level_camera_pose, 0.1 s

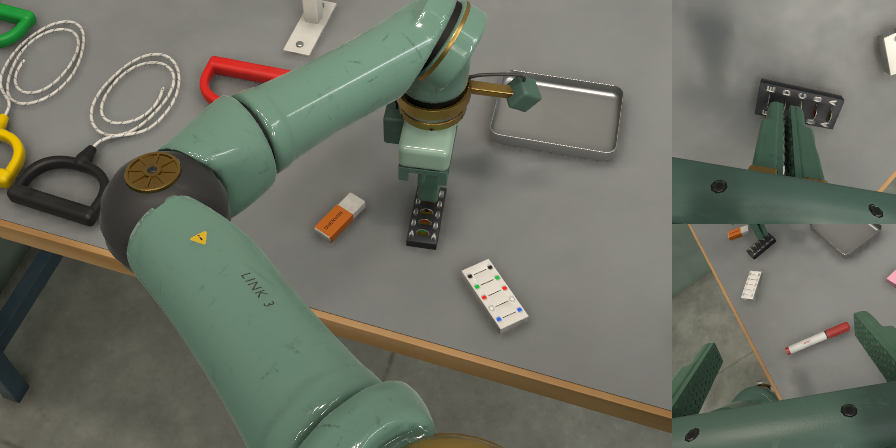R 364 535 382, -59 67 44, 65 8 76, 110. L 54 742 577, 0 100 0, -21 0 -98, 4. Camera 782, -5 81 58, 100 6 0
R591634345441567544565508576110 L513686394500600500479500402004

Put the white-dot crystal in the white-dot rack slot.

L513686394500600500479500402007
